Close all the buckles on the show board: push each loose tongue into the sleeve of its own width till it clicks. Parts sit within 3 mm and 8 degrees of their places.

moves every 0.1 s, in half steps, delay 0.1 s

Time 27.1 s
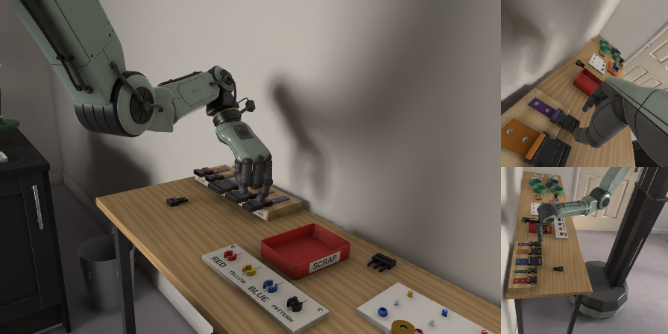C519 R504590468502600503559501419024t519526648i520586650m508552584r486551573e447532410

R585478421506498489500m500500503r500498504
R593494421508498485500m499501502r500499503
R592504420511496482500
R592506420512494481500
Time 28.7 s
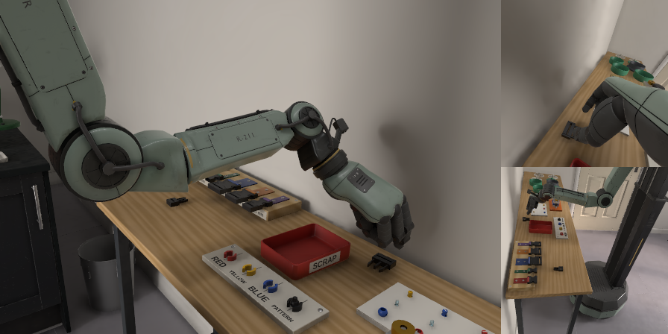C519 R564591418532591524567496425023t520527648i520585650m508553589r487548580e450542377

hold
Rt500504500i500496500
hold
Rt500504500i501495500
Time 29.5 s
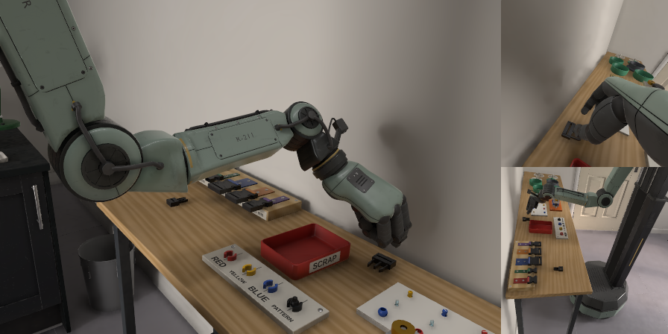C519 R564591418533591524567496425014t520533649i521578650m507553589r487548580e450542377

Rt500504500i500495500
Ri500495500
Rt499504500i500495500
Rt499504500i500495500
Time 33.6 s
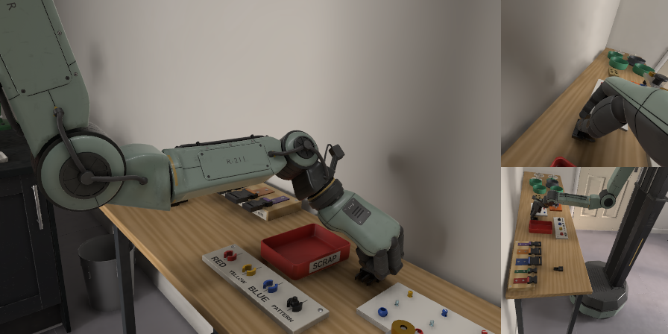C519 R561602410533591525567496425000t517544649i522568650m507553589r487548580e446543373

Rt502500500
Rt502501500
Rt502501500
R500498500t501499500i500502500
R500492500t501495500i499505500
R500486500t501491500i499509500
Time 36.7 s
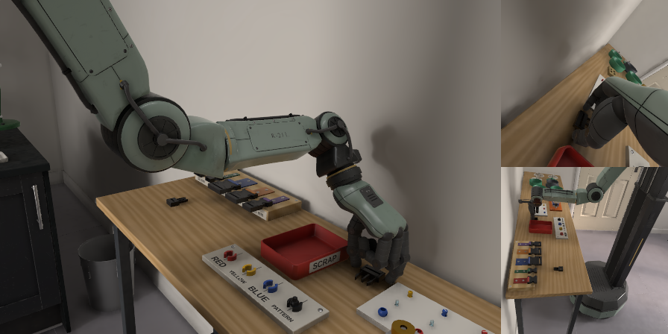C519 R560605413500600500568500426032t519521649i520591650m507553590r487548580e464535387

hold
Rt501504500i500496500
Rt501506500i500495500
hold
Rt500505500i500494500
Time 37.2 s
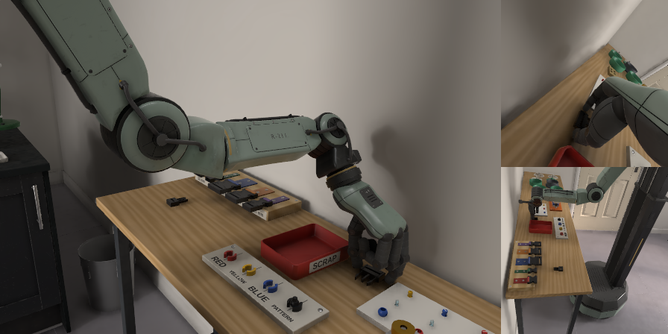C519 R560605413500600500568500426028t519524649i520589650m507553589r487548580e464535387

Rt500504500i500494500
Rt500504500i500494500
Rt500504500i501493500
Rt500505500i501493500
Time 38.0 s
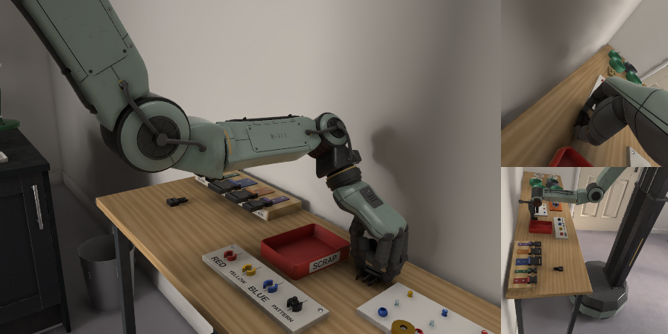C519 R560605413501600499568499426020t520529649i520584651m507553589r487548579e464535387

Rt502520495i503480495m500500496r500500496
Rm500500496
R499494499m500500496r500500497
R499484501m500500496r500501497
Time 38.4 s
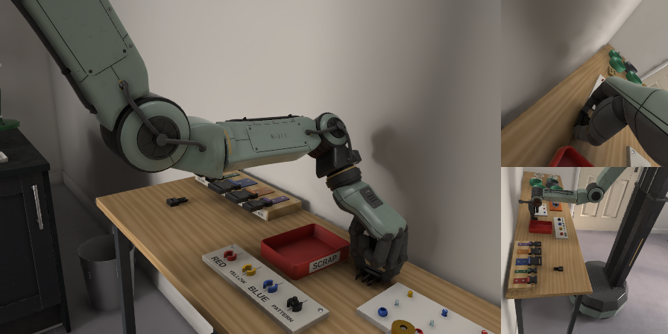C519 R560605413500600500568500426019t520530648i520583650m508553583r487548574e464535387

R496464504500496500500
R488438511500490500500m500500497r500501497
R468428527500478500500m500500497r500501497
R444430552501464501500
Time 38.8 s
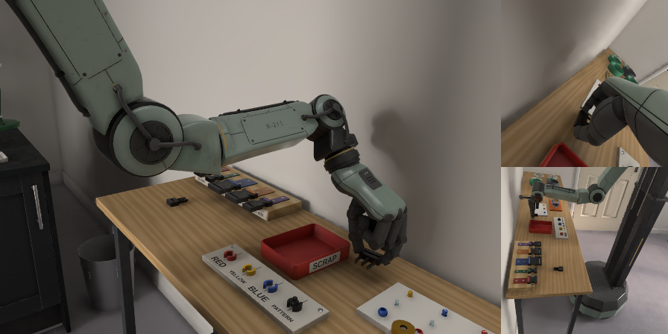C519 R558595415501600500572499430019t520530648i520583650m508553579r487550570e462537386

R425446569500452503500m500501498r500501498
R415466579499442501500
R409484582500434500500
R409490582501430501500
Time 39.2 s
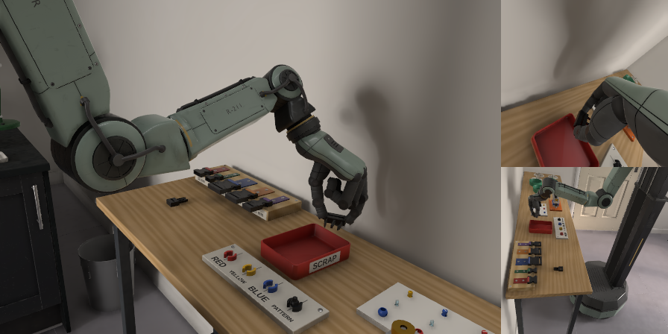C519 R541585431500600499593499463020t520530648i520583650m508554576r487551568e450541382

R412490582501428501500
R414492580501426501500
R416494578501426501500
R419494575501426501500
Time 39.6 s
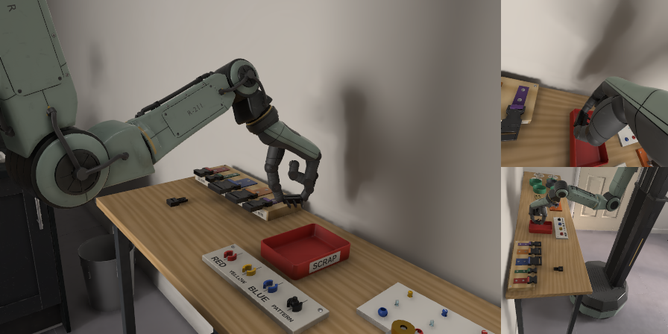C519 R522582448501600499598499517020t520530648i520583650m508554576r487551568e439544376

R421496573501424501500
R421498573503424503500
R421500573503426503500
R422504575501426501500
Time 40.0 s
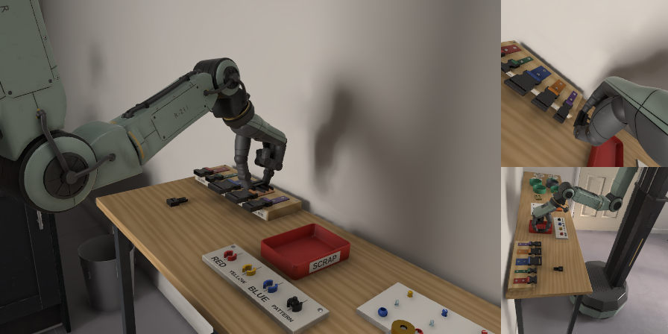C519 R504581464501600499574500568020t520530648i520583650m508554576r487551568e435545374

R421508576501426501500
R419510575503426503500
R418510576503426503500
R414512580500426503500
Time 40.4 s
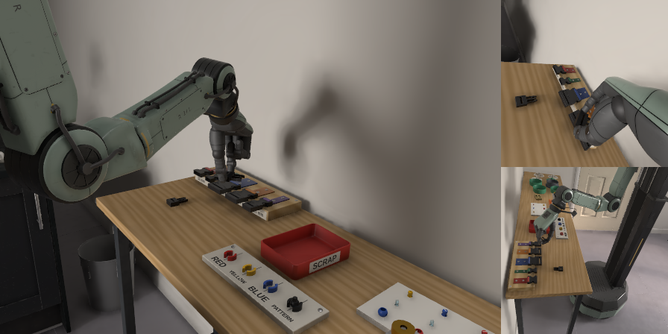C519 R487583481501600500526500597020t520530648i520583650m508554576r487551568e437544379

R411512583500426503500
R409512584503430503500
R410514586503436503500t503520495r500501499
R415518587501442501500
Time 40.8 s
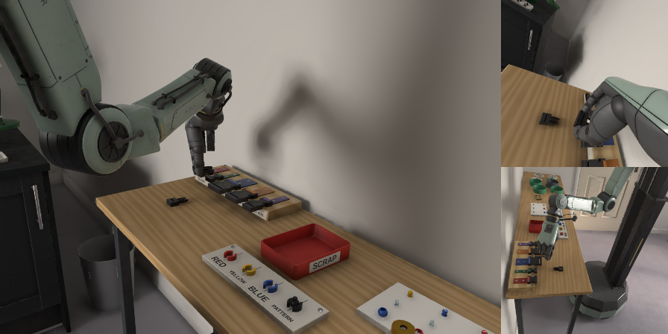C519 R467586499501600500472501596020t520530648i520583650m508554576r487551568e442540393

R430524581501452501500
R454530568500466503500
R477532552500478503500
R496526534501488501500
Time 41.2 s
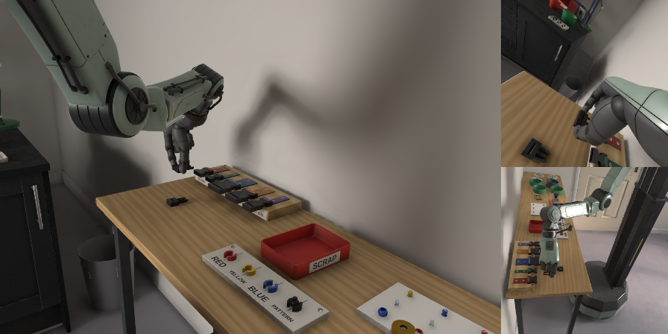C519 R455592515501600499443501582020t520530649i520583650m508554576r486552567e445531411

R506518516
hold
R501502501
hold
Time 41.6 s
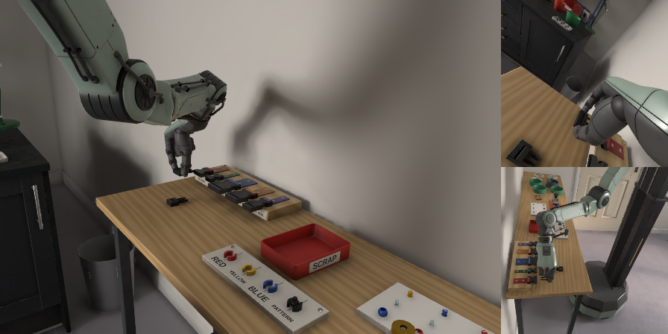C519 R455595518500600499441501580020t520530649i520583650m508554576r486552567e447527418

hold
hold
R503508500
R506516503
R510518505
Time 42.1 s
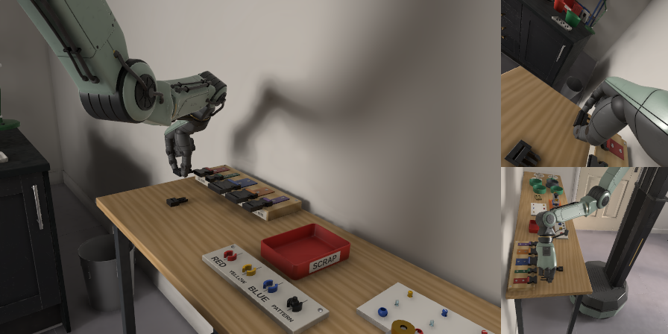C519 R455596519500600500441500580020t520530649i520583650m508554576r486552567e447527418

R511516506
R510510507
R508502506
R507500505
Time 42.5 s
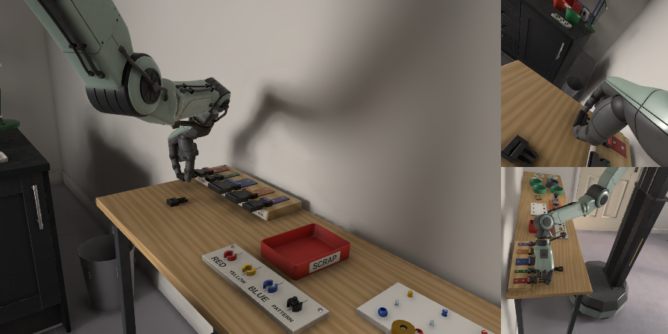C519 R457599520500600499441500580020t520530649i520583650m508554576r486552567e449524421

R507500505
R508498506
R510498507
hold
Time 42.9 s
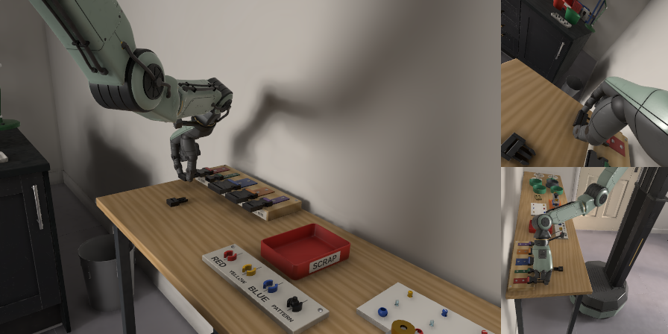C519 R459599521500600499440501580020t521529649i521583650m508554576r486552567e450523422

R508500506
hold
hold
R500500500
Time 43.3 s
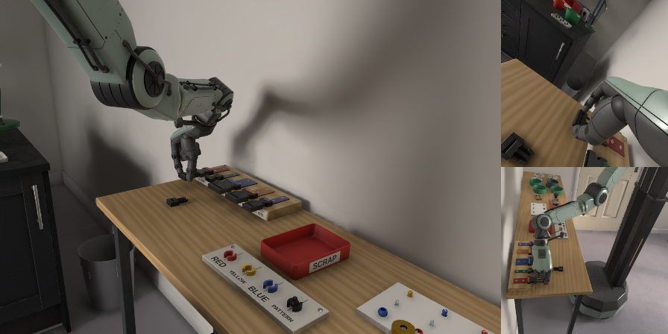C519 R459599521500600499440501580020t523529649i521582650m508554576r486552567e450522423

R493500495
R492502494
R492500494
hold
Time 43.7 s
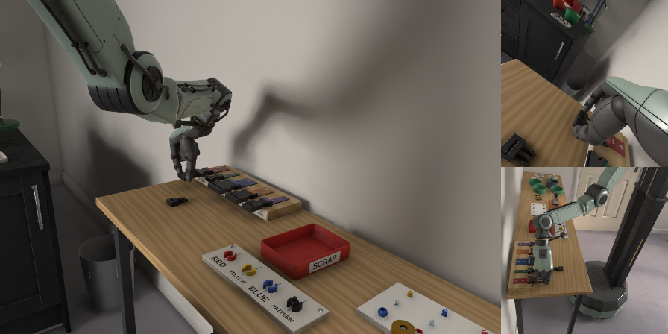C519 R458599520500600500441500581020t521529649i521583650m508554576r486552567e449524421

hold
hold
hold
R500498500500498500500
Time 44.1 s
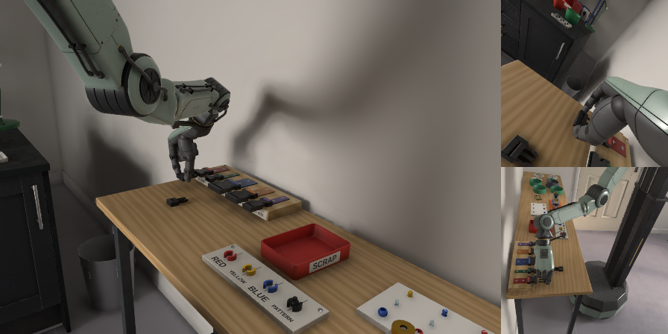C519 R457599520500600500441500580020t521529649i520583650m508554576r486552567e449525420

R500496500500496500500
R504498502
R507500505
R508500506
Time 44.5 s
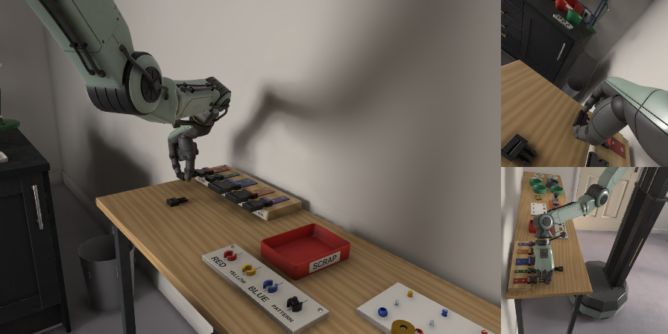C519 R458599520500600500439501579020t521529649i520583650m508554576r486552567e449524421

R508498506
R508498506
R507500505
R503500503
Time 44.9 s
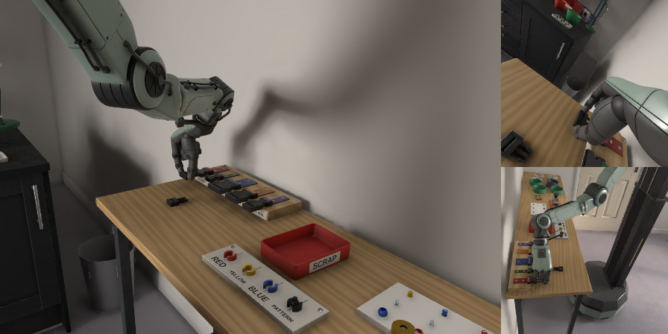C519 R459599521500600500439500579020t521529649i520583650m508554576r486552567e451522423

hold
hold
hold
R508500506t501530491i504471491r500500501
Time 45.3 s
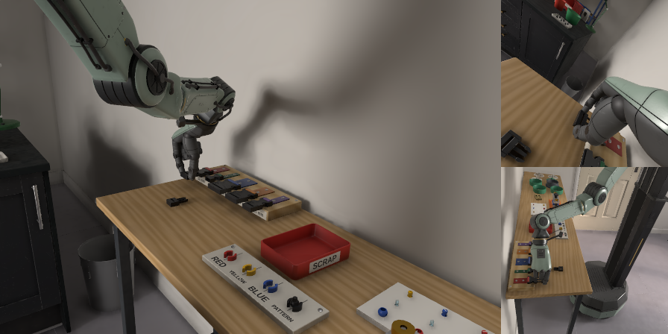C519 R460599522500600499439501579020t521529649i520583650m508554576r486552567e451522423

R515502510t502537487i506464487
R518500513t503538486i506464486
R517500512t503539486i503464486
R514500515
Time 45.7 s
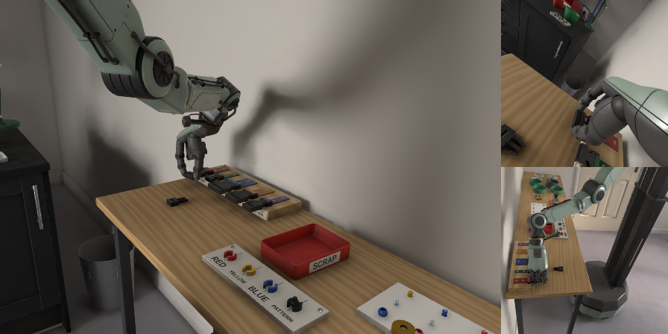C519 R463599523500600499440501580020t522528649i532579651m508554576r486552568e453518426

R518500519
R521502516t503540486
R525498515t502539486i504465486
R522500515t499539486i504464485
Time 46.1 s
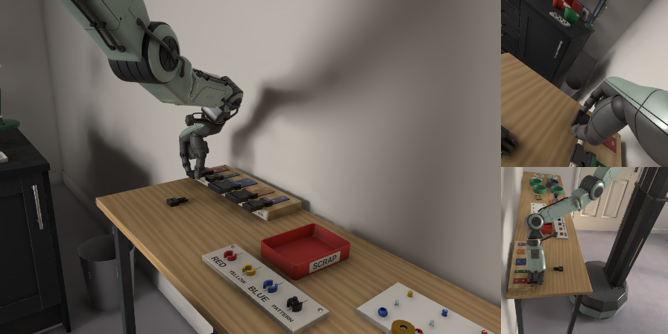C519 R464599526499600498439501579020t524529649i523581650m508554576r486552568e456513431

R521500514
hold
R517500509503500497500
hold
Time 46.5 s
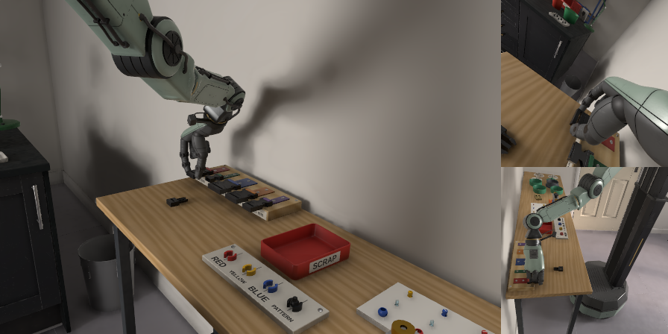C519 R465599526499600499439500579020t528529649i529581651m508554576r486552568e457511433

hold
R503500500
R490500493
R492500491
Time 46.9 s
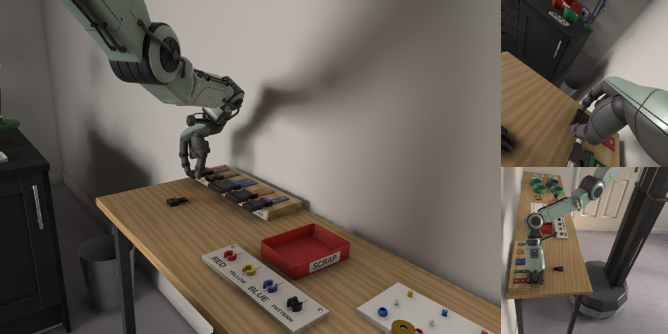C519 R465599526500600500439500579019t526529649i528581651m508554576r486552568e456513431

Rt499538486
R497502494
R496500496
hold
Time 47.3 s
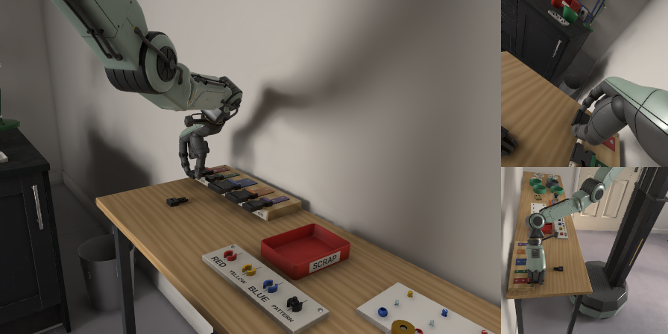C519 R464599525500600500440500580019t524529649i527581651m508554576r486552568e454517428

Rt500529491i499469488
R499500499t500510498i499490498
R503500500t501500500i501500500
R506500500t501500500i503501500
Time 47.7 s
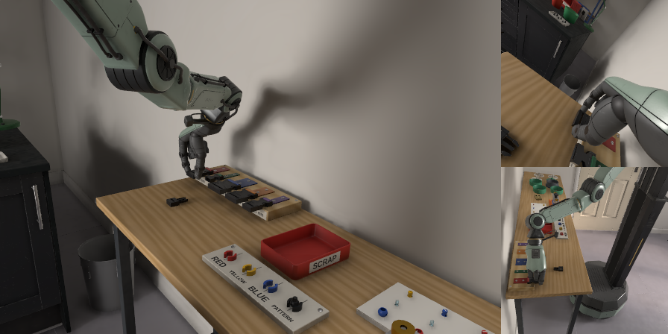C519 R464599525500600500439500580021t524528649i525582651m508554576r486552568e454516428

Rt500500499i501501500
Rt499500500
R500500500t499497500i500502500
R499492499t498494500i499506499m500499504r500499503
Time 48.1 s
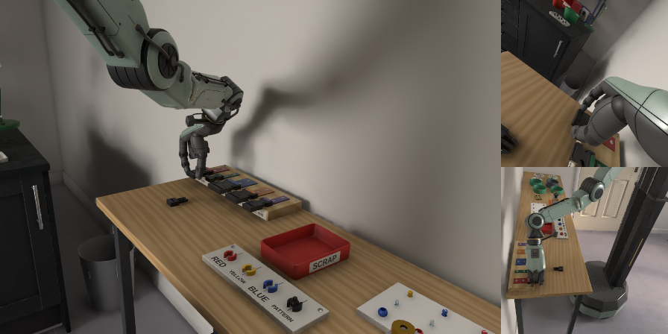C519 R465599525500600500439500579023t525527649i526584651m508554576r486552568e455515429

R496482496t497496500i498506499m500500507r500499506
R492470486t496498500i495503500m500500507r500499506
R488462476i495500500m500500507r500499506
R489464461500502500500t498501500i496499500m500499506r500498505
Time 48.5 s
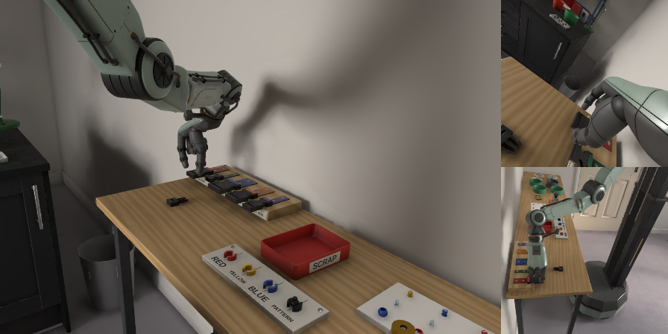C519 R464594523500600500439500579030t521522649i523590651m508554583r487551574e453519426

R492470445500504500500m500499505r500498505
R494476435499504501500i499499500
R494484423499506501500
R495494409499508501500
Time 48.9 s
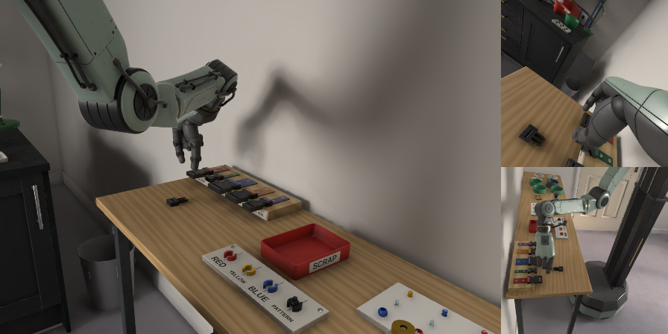C519 R462587511500600501441500581028t520523649i520589650m508552589r487548579e449530413

R496506411499506501500
R498514428499504501500
R499520455
R498522480
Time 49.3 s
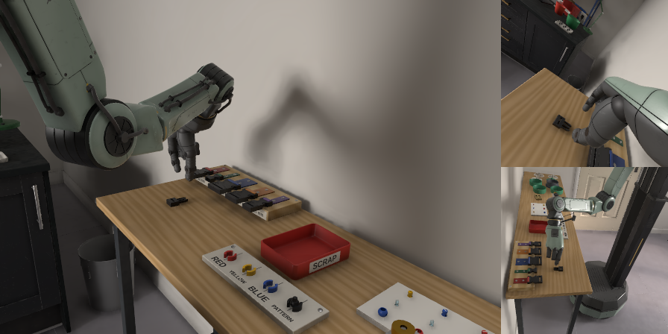C519 R461589493500600501445499584028t520523649i520589650m508552589r487548579e443539396

R500514494
R501506499
Rm500500501
R500500500
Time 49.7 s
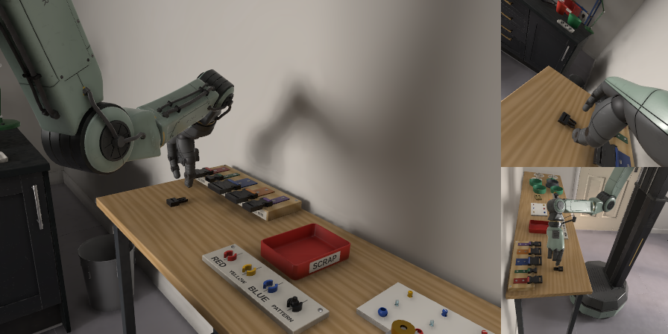C519 R461591492500600500445500584028t520523649i520589650m508552589r487548579e443540393

Rt500501500i500498500
R497504500
R490510498t500510498i501489498m500500498r500500499
R482524495t500502500i500498500m499500500r500500501
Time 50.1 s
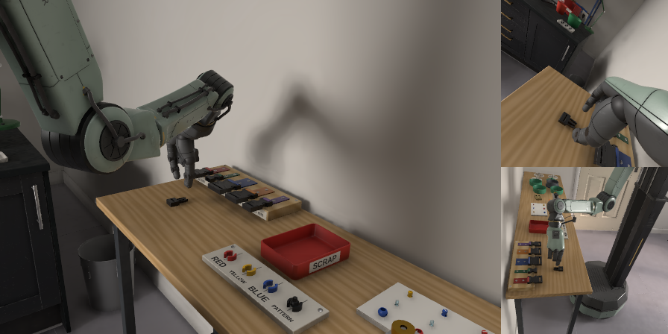C519 R460592492500600500445500584027t520524649i520587650m508552590r487548579e442540393

R475538491t500505499i500494499r500500499
R475546491t500498501i499503501m500500501r500500501
R480548494i499502500
R489542497
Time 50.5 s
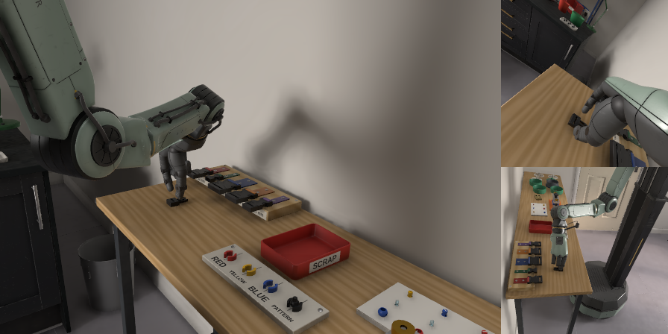C519 R455601490500600500445500584020t520528648i520583650m508552589r487548579e440541391

R496528498
R499512501
R499504499
Ri500501500
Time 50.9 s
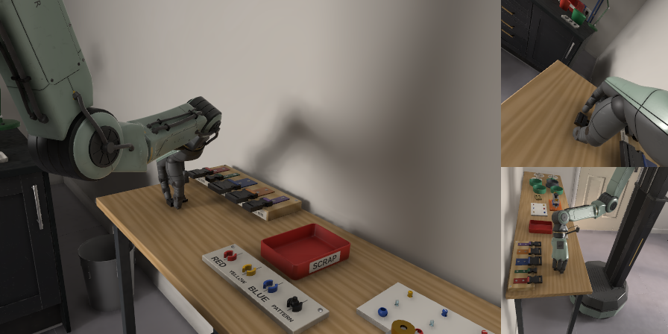C519 R454605490500600500445500584022t520527649i520584650m508552589r487548580e439541390

hold
R500504500t500502500
Rt500505500i500497500
Rt500506500i500496500
hold
Rt500507499i501496500
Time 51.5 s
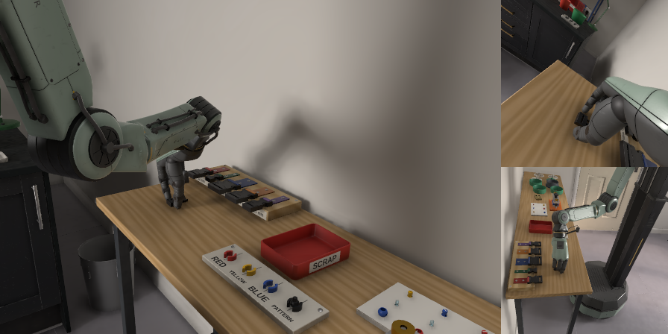C519 R454605490500600500445500584020t520528649i520583650m508552589r487548580e439541390

Ri501496500
Rt500506499
Rt500504500i500496500
Rt500502499i500497499r500500499
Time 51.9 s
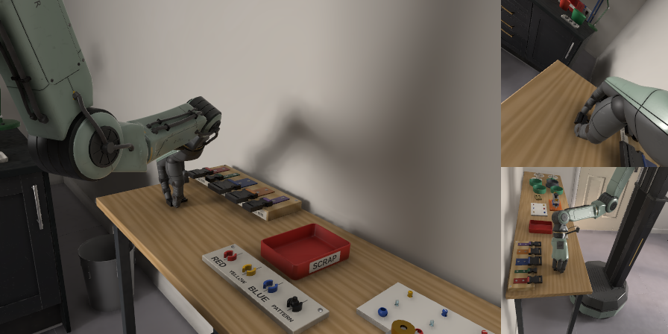C519 R454605491500600500445500584013t520534648i521579650m508552589r487548580e439541390

Rt501509497i501490497m500500497r500500497
Rt502516495i503483495m500500496r500500496
Rt502517495i503483495r500500496
R500500497m500500496r500500496
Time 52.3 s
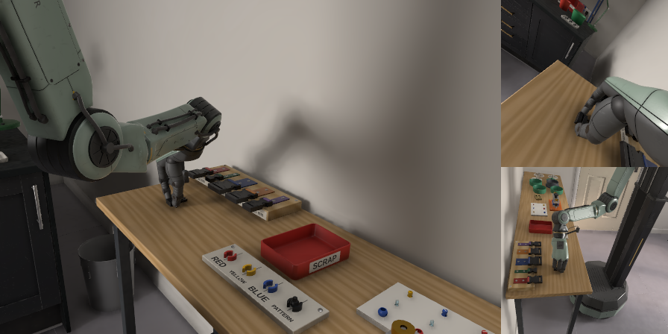C519 R454605490500600500445499584010t520536648i521578649m508552587r487548577e439541390

R500494497m500500496r500500497
R500482500m500500496r500500497
R501458504m500500496r500501497
R501436507
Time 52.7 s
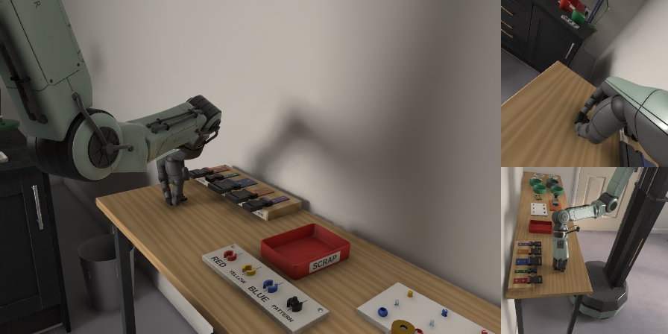C519 R454604490500600500445500584010t520536648i521577649m508552582r487548573e439541390

R510432529500496500500m500500496r500501497
R522444559500494500500
R533478571499494499500m500501497r500501497
R537516561497494500500
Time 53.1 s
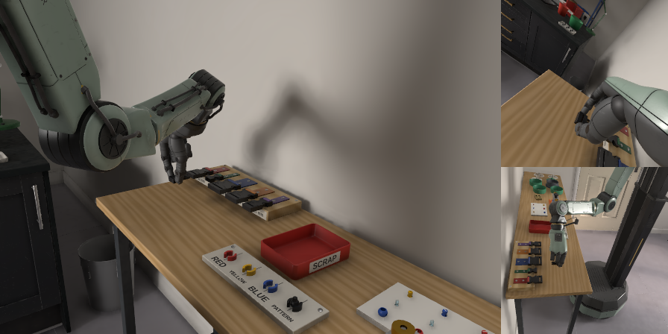C519 R457590497500600501443499582010t520536648i521577649m508552578r487550570e442538397

R531530539
R522522521503500500500m500501499r500502499
R511512506
R503504500
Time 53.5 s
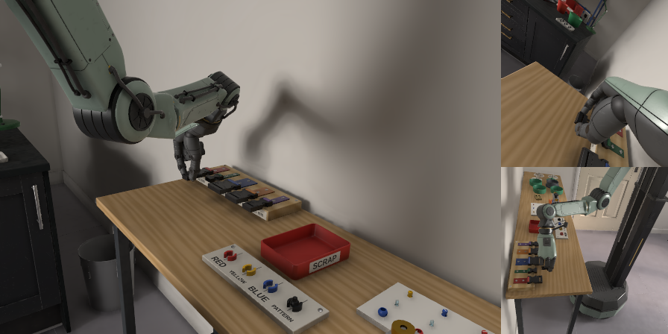C519 R463595507500600499441500581010t520536648i521577649m508554576r487551567e448532408

R500502500
hold
hold
R503506500
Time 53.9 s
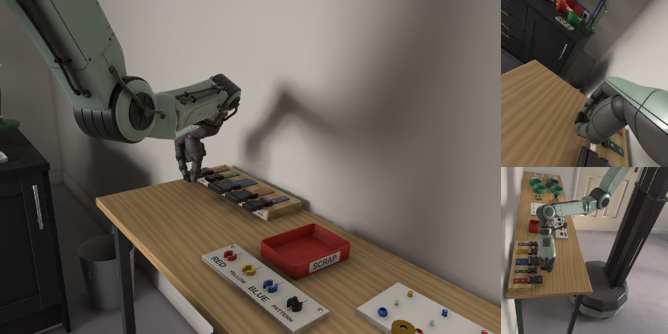C519 R464595507500600500441500581011t520536648i521577649m508554575r487552567e448532408

R506514503
R510516505500502500500
R511516506
R511512506
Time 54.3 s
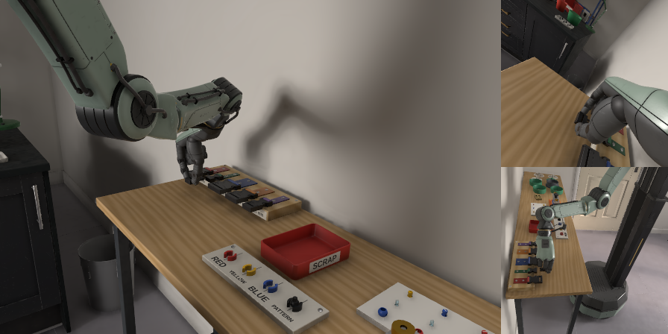C519 R465598507500600500441500581011t520536648i521577649m508554575r487552567e449532409

R510504505
R507498505
R505498506
R508500506
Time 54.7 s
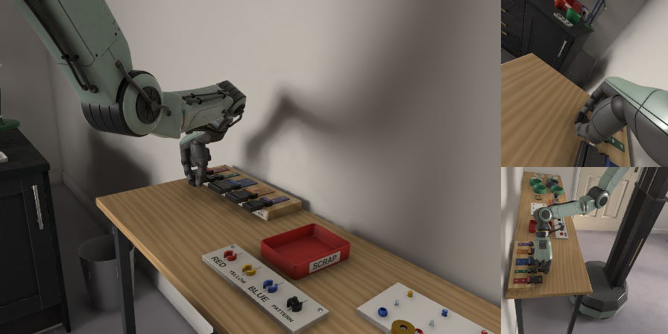C519 R467599509500600500442500581011t520536648i521577649m508554575r487552567e451530411

R508500506
hold
R501500501
hold
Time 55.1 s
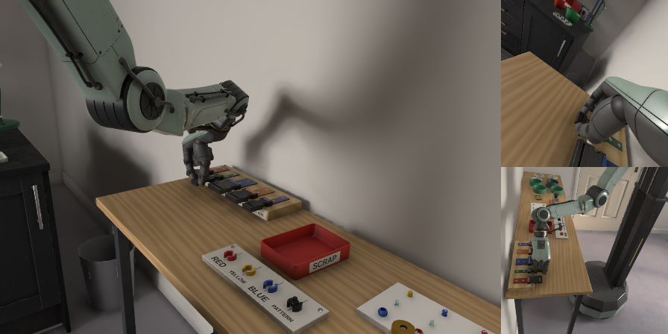C519 R468599510500600500442500581011t520536648i521577649m508554575r487552567e452529412

hold
R508498506t503520494i503480493m500500501r500499501
R515498510t504531489i505469488
R518500513t505533487i506467486
